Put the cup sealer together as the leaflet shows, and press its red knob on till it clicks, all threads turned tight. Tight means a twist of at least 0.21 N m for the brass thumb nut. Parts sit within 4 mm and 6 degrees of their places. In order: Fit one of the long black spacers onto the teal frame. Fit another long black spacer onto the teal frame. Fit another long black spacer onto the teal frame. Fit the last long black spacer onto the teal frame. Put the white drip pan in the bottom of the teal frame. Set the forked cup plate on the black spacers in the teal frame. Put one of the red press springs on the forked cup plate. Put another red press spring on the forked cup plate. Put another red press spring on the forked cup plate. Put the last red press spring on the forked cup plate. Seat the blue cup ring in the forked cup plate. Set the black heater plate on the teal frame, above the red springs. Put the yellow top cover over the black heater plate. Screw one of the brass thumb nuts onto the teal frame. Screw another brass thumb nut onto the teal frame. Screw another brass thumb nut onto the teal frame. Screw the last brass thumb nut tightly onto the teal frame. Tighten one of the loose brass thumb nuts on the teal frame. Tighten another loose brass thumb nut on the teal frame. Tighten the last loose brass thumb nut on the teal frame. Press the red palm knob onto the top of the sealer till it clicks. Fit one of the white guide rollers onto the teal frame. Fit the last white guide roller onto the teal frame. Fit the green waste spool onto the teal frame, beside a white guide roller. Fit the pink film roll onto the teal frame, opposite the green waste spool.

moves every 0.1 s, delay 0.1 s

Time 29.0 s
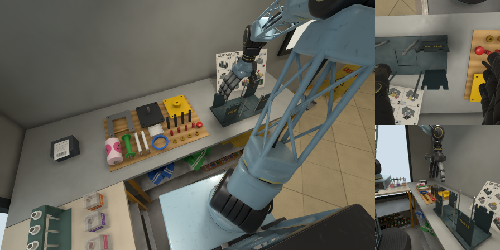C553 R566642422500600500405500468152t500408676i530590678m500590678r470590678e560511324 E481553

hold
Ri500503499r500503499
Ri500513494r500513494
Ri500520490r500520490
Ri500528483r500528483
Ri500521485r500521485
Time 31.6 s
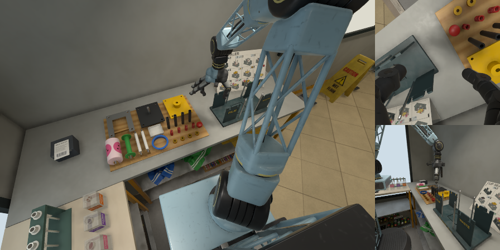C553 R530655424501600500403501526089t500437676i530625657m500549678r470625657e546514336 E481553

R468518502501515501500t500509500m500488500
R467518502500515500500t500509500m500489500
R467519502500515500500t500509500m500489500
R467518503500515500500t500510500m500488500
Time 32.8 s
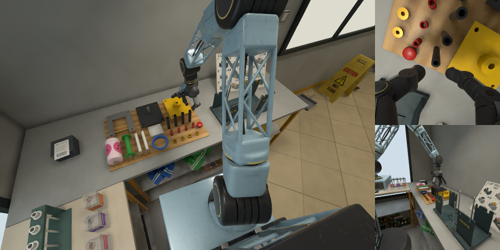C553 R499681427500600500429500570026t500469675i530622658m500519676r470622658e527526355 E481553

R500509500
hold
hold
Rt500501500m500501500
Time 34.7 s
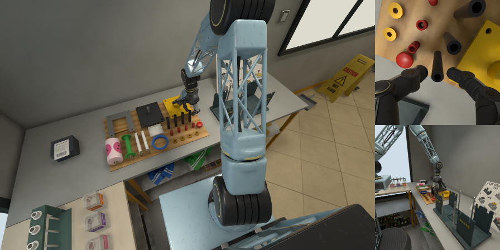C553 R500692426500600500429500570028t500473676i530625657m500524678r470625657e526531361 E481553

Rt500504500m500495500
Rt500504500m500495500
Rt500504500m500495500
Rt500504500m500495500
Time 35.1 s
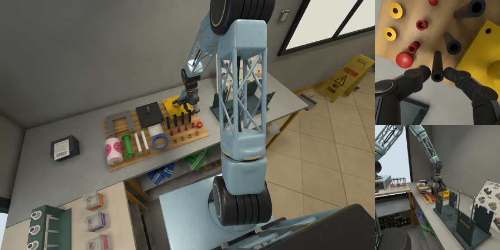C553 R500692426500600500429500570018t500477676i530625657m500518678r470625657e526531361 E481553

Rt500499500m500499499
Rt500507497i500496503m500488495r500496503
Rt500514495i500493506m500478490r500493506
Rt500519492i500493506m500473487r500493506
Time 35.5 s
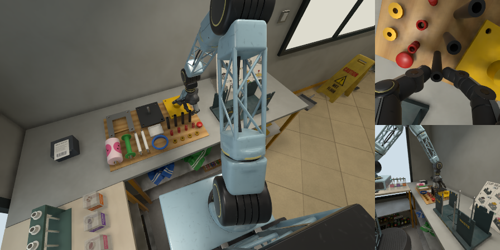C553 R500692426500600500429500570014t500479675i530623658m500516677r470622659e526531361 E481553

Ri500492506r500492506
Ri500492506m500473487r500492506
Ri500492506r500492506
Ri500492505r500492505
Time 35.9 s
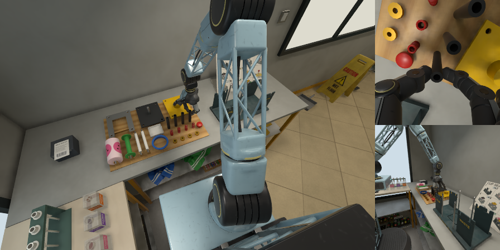C553 R500692426500600500429500570012t500480675i530613666m500516677r470613666e526531361 E481553

Ri500492505r500492505
R500498500i500492505r500492505
R500493500i500492505r500492505
R500484500i500492504r500492504
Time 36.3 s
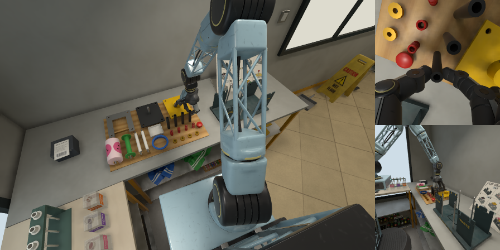C553 R500691426500600500429500570012t500480675i530604672m500516677r470604672e527531361 E481553

R500470500
R501457500
R505449502500501500500i500497501r500497501
R511447506
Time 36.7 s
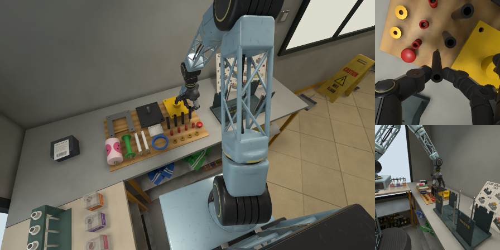C553 R501678426500600500429500570012t500480675i530597675m500516677r470597675e529523351 E481553

R521450512500502500500
R530456516500503500500
R538465520499505500500e519495492
R542473524499505500500
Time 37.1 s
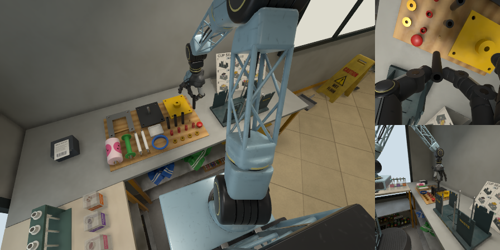C553 R510658431500600501432499573012t500480675i530595676m500516677r470595676e535518343 E481553

R546480526499505500500
R547482525500505499500
R547483525500505499500
R547482525500505500500
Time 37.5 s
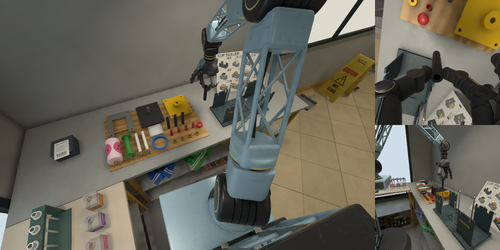C553 R529649441500600500437500578012t500480675i530595676m500516677r470595676e542519345 E481553

R547483526500505500500
R547483526500505499500
R546483525500505499500
R546482525501505499500
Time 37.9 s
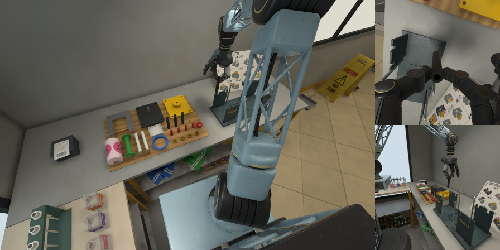C553 R548642452500600500443500582012t500480675i530595676m500516677r470595676e548523349 E481553

R548483525501505500500
R547482526500505500500
R547483526500506500500
R546483526500505499500
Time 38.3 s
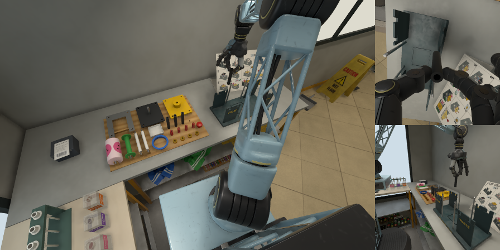C553 R567634463500600500449500586012t500480675i530595676m500516677r470595676e555529356 E481553

R547482525501505499500
R546483525501505499500
R544484524500505500500
R541485522500505500500
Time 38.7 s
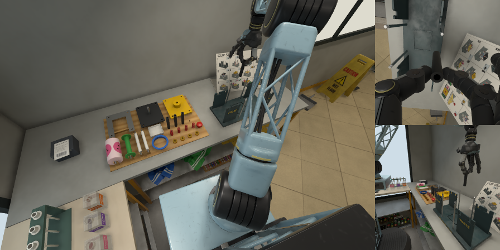C553 R587627473500600500455500589012t500480675i530595676m500516677r470595676e562538364 E481553

R535490519500504499500
R527497514501503499500
R517508509
R510517505
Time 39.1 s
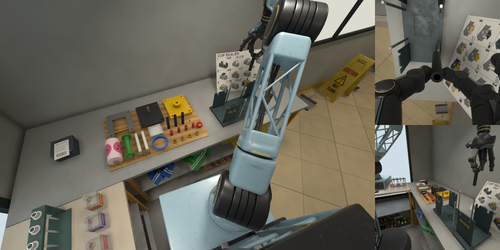C553 R600624480500600500460500592012t500480675i530595676m500516677r470595676e568546370 E481553

R503517503
R500512501
R499505500
hold
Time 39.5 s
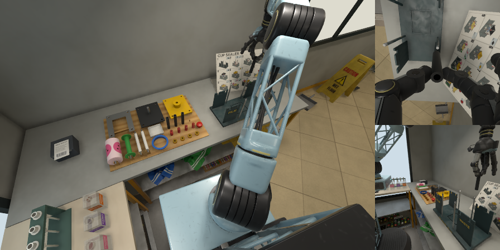C553 R602630481501600500460500592012t500480675i530595676m500516677r470595676e568548371 E481553

hold
hold
R500499499
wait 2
R500499499
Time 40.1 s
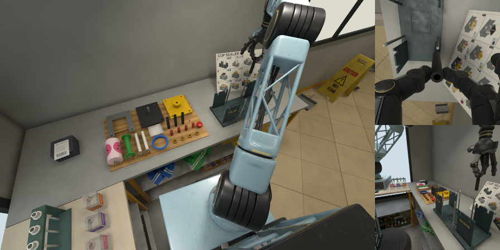C553 R602630481501600501460500592012t500480675i530595676m500516677r470595676e568547371 E481553

hold
hold
hold
R499504500
R497509499501500501500
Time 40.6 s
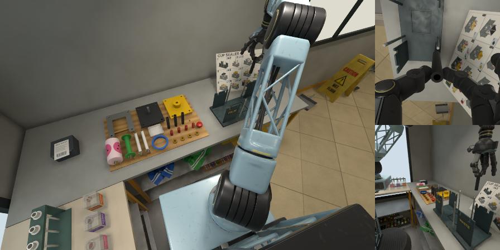C553 R601630481501600501460500592012t500480675i530595676m500516677r470595676e568547371 E481553

R497515499
R498516499502500501500
R498515500
R499509500
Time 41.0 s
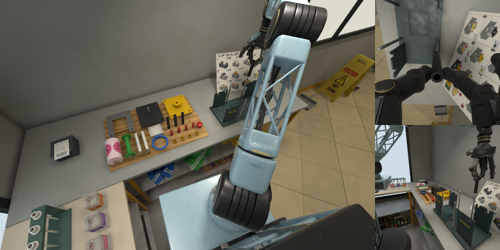C553 R600637481499600502460498592012t500480675i530595676m500516677r470595676e569547370 E481553

R499504500
hold
hold
R500500500
R500502500
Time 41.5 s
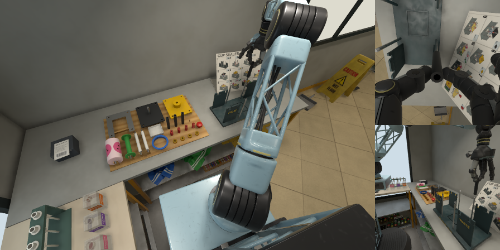C553 R600638481499600503460497592012t500480675i530595676m500516677r470595676e569547370 E481553

R501503500
R501503500
R500503500
R499503499
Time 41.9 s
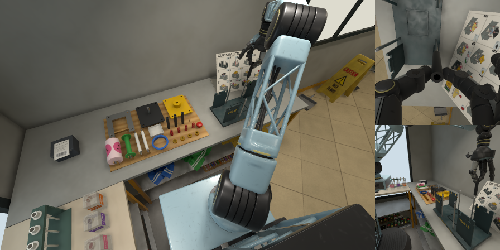C553 R601639481499600503460497592012t500480675i530595676m500516677r470595676e569547371 E481553

R499503500
R500503500
R500503500
R500503499
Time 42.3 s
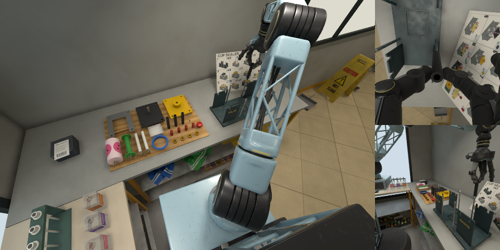C553 R600641481499600502460497592012t500480675i530595676m500516677r470595676e569548371 E481553

R500503499
R500504500
R500506500
R500506500
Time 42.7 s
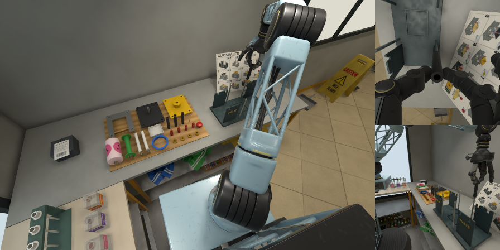C553 R600643481499600503460497592012t500480675i530595676m500516677r470595676e569548371 E481553

R500506500
hold
R500502500
hold
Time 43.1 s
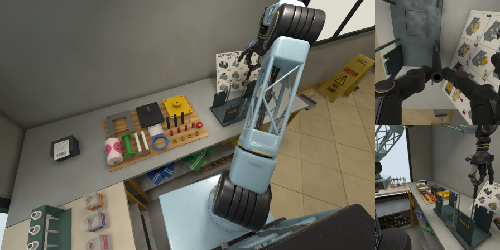C553 R601644481499600503460497592012t500480675i530595676m500516677r470595676e569549371 E481553

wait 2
R500507499
R500516499
R500531500
R500541500e506512507
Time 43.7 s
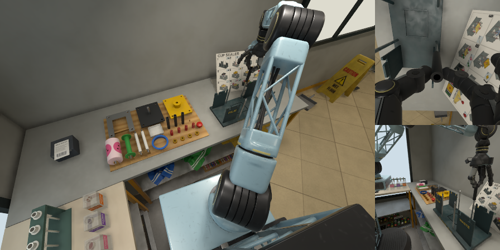C553 R601651481499600503460497592012t500480675i530595676m500516677r470595676e570550373 E481553

R499548500e507515509
R500548500
R500549499
R499549499
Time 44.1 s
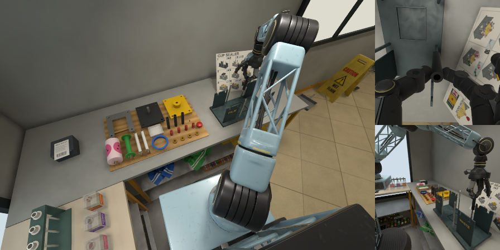C553 R601671481499600502460498592012t500480675i530595676m500516677r470595676e572557377 E481553

R499543499
R499536499
R499525499
R499516499
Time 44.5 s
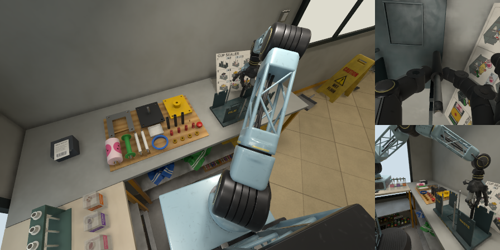C553 R601686481499600502460498592012t500480675i530595676m500516677r470595676e574564380 E481553

R499507499
hold
hold
R500500500
hold
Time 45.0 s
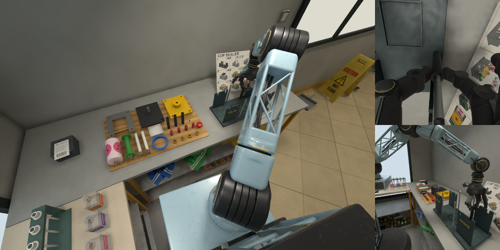C553 R601688481499600503460497592012t500480675i530595676m500516677r470595676e574565381 E481553

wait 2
Rt500515494m500477490
R499498499t500506498m500490497
Rt500499500m500499500
Rm500500499
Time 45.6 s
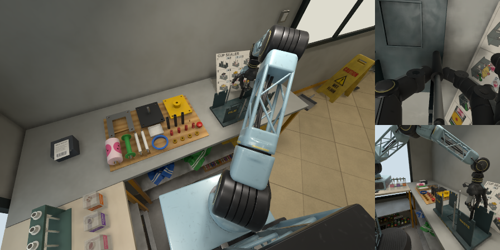C553 R601688481499600503460497592013t500480675i530595676m500517678r470595676e574565381 E481553

Rt500499500m500500499
Rm500500499
Rt500498500m500501500
Rt500493500i500507497m500507500r500507497
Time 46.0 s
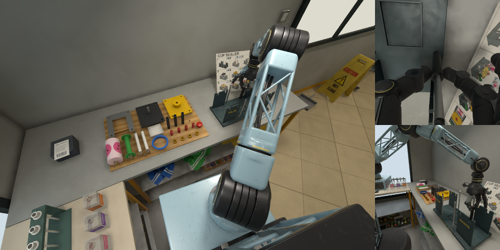C553 R601688481499600503460497592017t500478675i530595676m500519678r470595676e574565381 E481553

Rt500491500i500518490m500510500r500518490
Rt500493500i500520488m500507500r500520488
Rt500497500i500518488r500518488
Ri500513491r500513491
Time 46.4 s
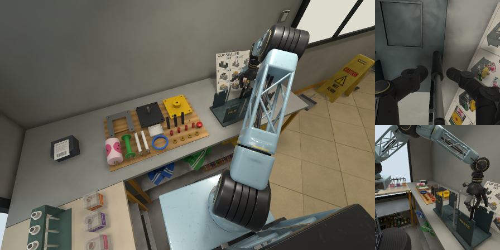C553 R600688481499600503460497592033t500470675i530612667m500527678r470612667e574565381 E481553

Ri500509493r500509493
Ri500505496r500505496
hold
Ri500502498r500502498
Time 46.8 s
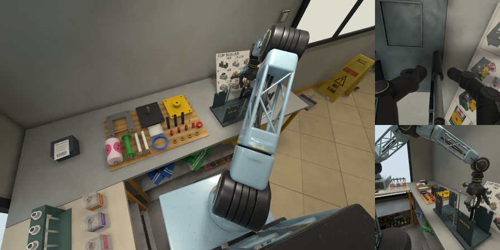C553 R601688481499600503460497592033t500470675i530624657m500527678r470624657e574565381 E481553

hold
R500494500
R500487500i500503497r500503497
R499484500
R499486500
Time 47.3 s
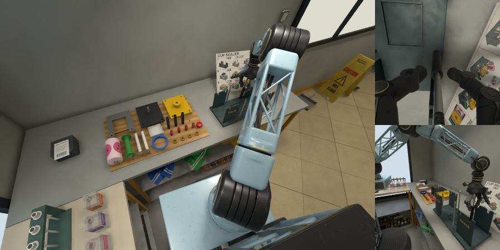C553 R601685481499600503460497592033t500470675i530622659m500527678r470622659e573563380 E481553

R500492500
hold
R500499500
hold
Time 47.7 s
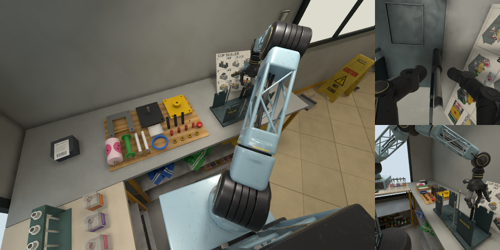C553 R600682481499600503460497592033t500470675i530622659m500527678r470622659e573562379 E481553

hold
hold
hold
R500501500
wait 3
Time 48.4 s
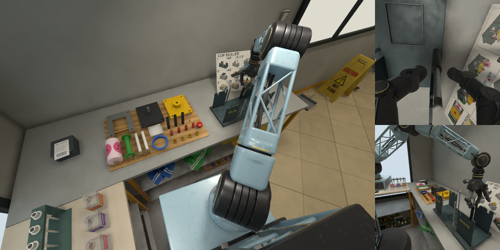C553 R600682481499600503460497592033t500470675i530622659m500527678r470622659e573562379 E481553

R500493500
R500484500
R499469500
R497457498
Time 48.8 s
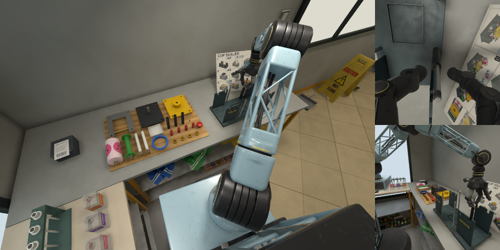C553 R600676481499600503460497592033t500470675i530622659m500527678r470622659e572559378 E481553

R492449496
R484448491500499500500
R472457486499497500500
R462468480499496500500
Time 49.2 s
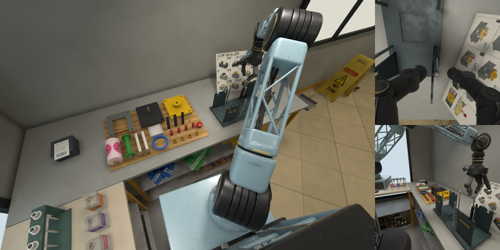C553 R594656478499600503459497591033t500470675i530622659m500527678r470622659e568547371 E481553

R454485476499495500500
R451496474499495500500
R449506474499495500500
R449509475499495500500
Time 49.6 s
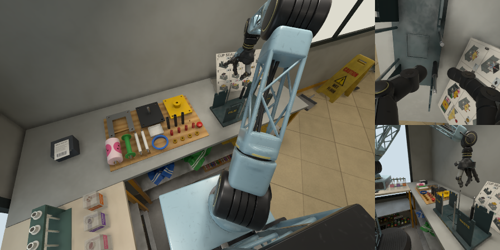C553 R574653467500600502452498588033t500470675i530622659m500527678r470622659e559535362 E481553

R449511474499495500500
R450511473499496500500
R450511473499496500500
R450511474499495500500
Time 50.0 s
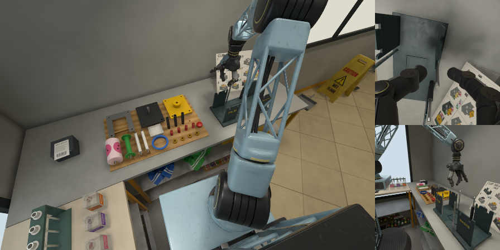C553 R554658456500600502447499585033t500470675i530622659m500527678r470622659e550529357 E481553

R450511474499495500500
R450511474500495500500
R450511473500495501500
R450511473499495501500
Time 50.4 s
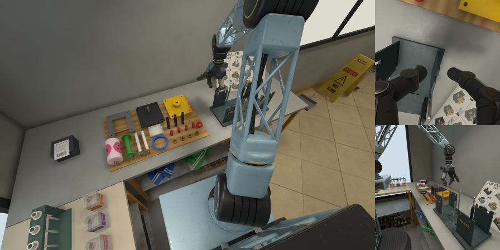C553 R533662446500600502441499581033t500470675i530622659m500527678r470622659e541524353 E481553

R450511474499495500500
R450511474499495500500
R450511474499495500500
R451511474500495500500
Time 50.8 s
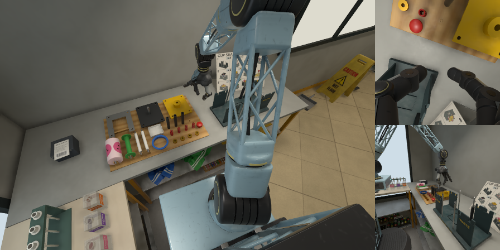C553 R512667435500600501435500576033t500470675i530622659m500527678r470622659e533522350 E481553

R450511474500495500500e483498497
R451511474499496501500e484500498
R459513478499496501500e484502501
R467517483e484504504
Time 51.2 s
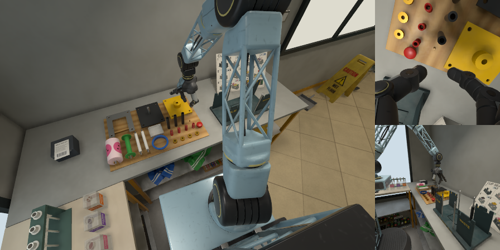C553 R493672425500600500431500572033t500470675i530622659m500527678r470622659e525522349 E481553

R479521489500498500500e488508510
R490525494
R497522499
R499514500
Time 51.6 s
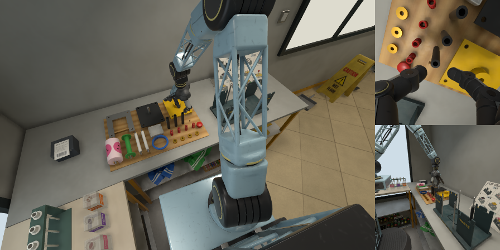C553 R487682422500600500429500571033t500470675i530622659m500527678r470622659e521526354 E481553

R500506500
hold
hold
hold
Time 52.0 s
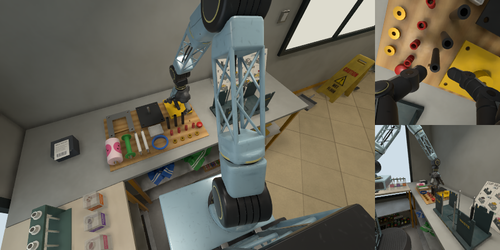C553 R487683422500600500429500571033t500470675i530622659m500527678r470622659e521527355 E481553

R501504499
R503510499
R503516499
R503519499
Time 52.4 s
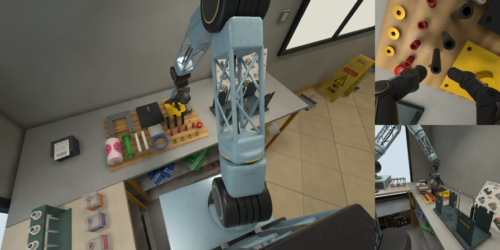C553 R488687422500600500429500571033t500470675i530622659m500527678r470622659e521528357 E481553

R501516499
R500511500
R500505500
hold
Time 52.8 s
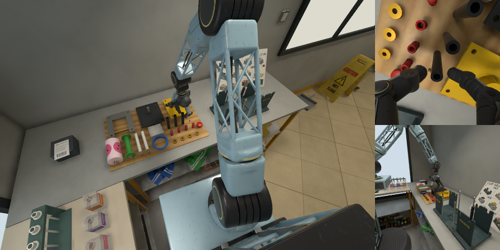C553 R488692421500600500429500571033t500470675i530622659m500527678r470622659e520531360 E481553

hold
Ri500502498m500499500r500502498
Rt500504500m500495500
hold
Rm500495500
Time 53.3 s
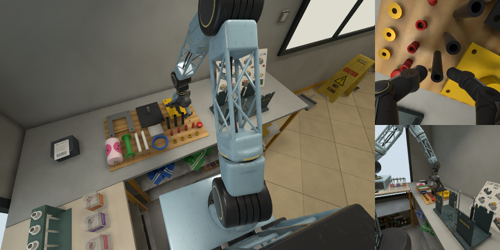C553 R488692421500600500429500571028t500473675i530622660m500524678r470622660e520531360 E481553

Rt500504500m500495500
Rm500495500
Rt500504501m500495500
Rt500503501m500495500
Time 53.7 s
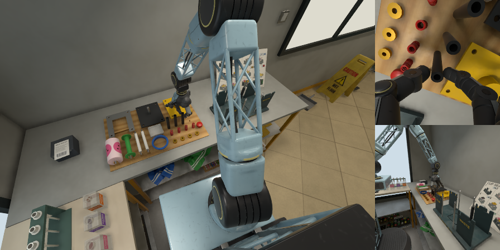C553 R488692421500600500429500571018t500476675i530621660m500518678r470621660e520531360 E481553

Rt500504500m500495500
Rt500501500m500499500
Rt500507497i500501499m500489495r500501499
Rt500514495i500498502m500479490r500498502
Rt500519492i500494505m500472486r500494505
Ri500492506r500492506
Ri500492506r500492506
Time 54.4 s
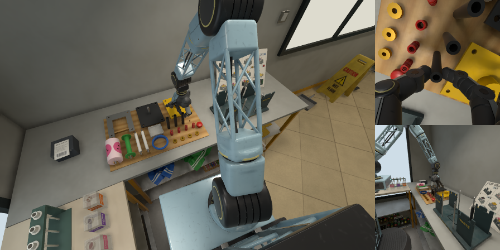C553 R488692421500600500429500571012t500479675i530618663m500515677r470618663e520531360 E481553

Ri500493505r500493505
Ri500493504r500493504
R500498500
R500493500i500495503r500495503
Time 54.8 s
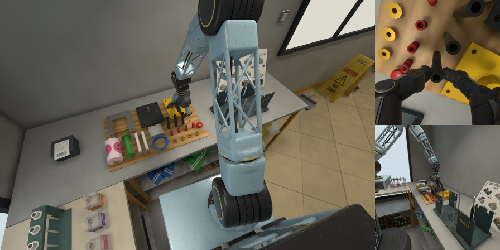C553 R488692421500600500429500571012t500479675i530607670m500515677r470607670e520531360 E481553

R500485500i500493504r500493504
R501473500
R504464502
R514462508500502500500
